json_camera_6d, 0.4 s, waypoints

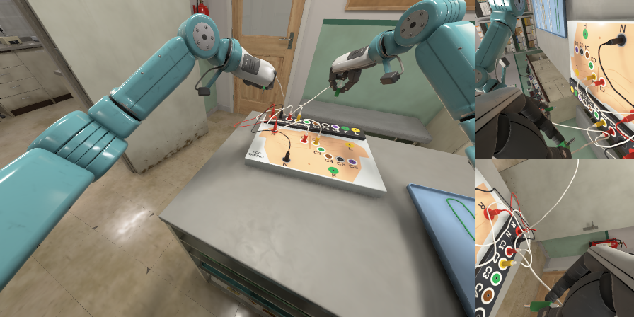R 328 -228 513, 32 33 89, -74 -50 45, 1, tips 15 35 124, 16 58 126, 6 45 63. L 76 -213 466, 30 -12 95, -93 -25 27, 0, tips 15 -37 124, 16 -58 126, 7 -45 63. Base. Head 0 43. Camera 389, 0 -73 -68
{"right": {"position": [0.328, -0.228, 0.513], "rotation": [-0.588, 0.805, -0.081, -0.741, -0.496, 0.452], "gripper": 0.001, "thumb": [0.015, 0.035, 0.124], "index": [0.016, 0.058, 0.126], "middle": [0.006, 0.045, 0.063]}, "left": {"position": [0.076, -0.213, 0.466], "rotation": [-0.202, 0.962, 0.185, -0.932, -0.247, 0.266], "gripper": 0.000, "thumb": [0.015, -0.037, 0.124], "index": [0.016, -0.058, 0.126], "middle": [0.007, -0.045, 0.063]}, "base": [0.000, 0.000, 0.000], "head": [0.001, 0.751]}

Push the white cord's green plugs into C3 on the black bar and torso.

{"right": {"position": [0.329, -0.228, 0.513], "rotation": [-0.589, 0.804, -0.081, -0.741, -0.497, 0.451], "gripper": 0.000, "thumb": [0.016, 0.042, 0.122], "index": [0.017, 0.050, 0.124], "middle": [0.006, 0.045, 0.063]}, "left": {"position": [0.076, -0.213, 0.466], "rotation": [-0.203, 0.962, 0.185, -0.932, -0.247, 0.265], "gripper": 0.001, "thumb": [0.016, -0.048, 0.121], "index": [0.018, -0.046, 0.122], "middle": [0.007, -0.045, 0.063]}, "base": [0.011, 0.035, 0.014], "head": [0.003, 0.749]}
